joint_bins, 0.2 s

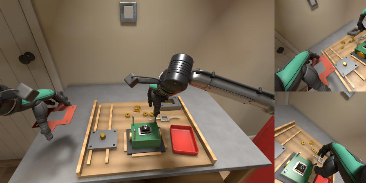R joints 82 46 -70 118 50 -88 66, 510 -103 158, 0 1 -100, 100 1 0, 36, tips 15 22 124, 24 72 125, 6 73 125, -10 41 66, -21 39 60. L joints 59 78 -45 133 64 -62 52, 466 201 178, 9 -20 -98, -99 12 -11, 96, tips 16 16 121, 21 -101 126, 5 -114 123, -12 -113 119, -28 -100 105. Torso joints 235. Base. Camera 152 -8 484, 82 -8 -57, -9 -100 1

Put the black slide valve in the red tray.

125 119 124 139 120 118 143 101 128 127 128 128 129 128 128 128 128 128 128 128 128 128 128 128 128 128 128 128 128 128 247 128 128 128 128 128 128 128 128 128 128 128 128 128 128 128 128 128 128 128
